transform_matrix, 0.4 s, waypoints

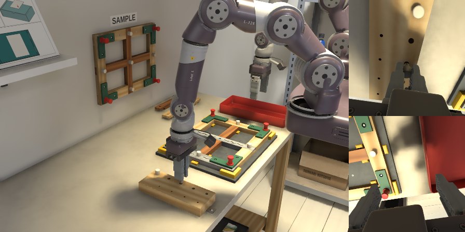R 356 -211 148, 0 0 -100, 0 -100 0, 94. L 362 362 52, -1 0 -100, -1 -100 0, 14. Base. Camera -126 1135 647, 51 -76 -40, -83 -56 2
right matrix: 1.000 0.000 -0.002 0.356 0.000 -1.000 0.000 -0.211 -0.002 0.000 -1.000 0.148; gripper: 0.094
left matrix: 1.000 -0.008 -0.009 0.362 -0.008 -1.000 -0.002 0.362 -0.009 0.002 -1.000 0.052; gripper: 0.014
base: 0.000 0.000 0.000

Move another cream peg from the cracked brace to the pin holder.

right matrix: 1.000 0.000 -0.001 0.356 0.000 -1.000 0.000 -0.210 -0.001 0.000 -1.000 0.148
left matrix: 1.000 -0.007 -0.005 0.362 -0.007 -1.000 -0.001 0.362 -0.005 0.001 -1.000 0.033; gripper: 0.000
